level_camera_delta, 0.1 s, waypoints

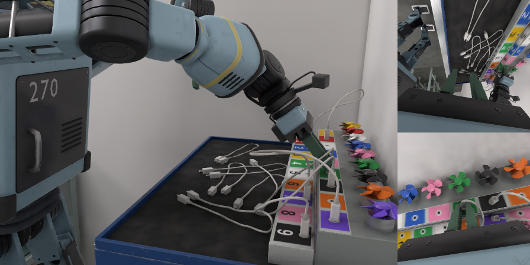R 244 224 688, 61 77 -19, -30 0 -96, 11. L 11 105 962, 6 86 -50, 88 -28 -38, 30. Base. Camera 310, 0 24 97, 100 0 0

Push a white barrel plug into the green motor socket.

R500500500500500500489 L500499500500500500500 B500500500
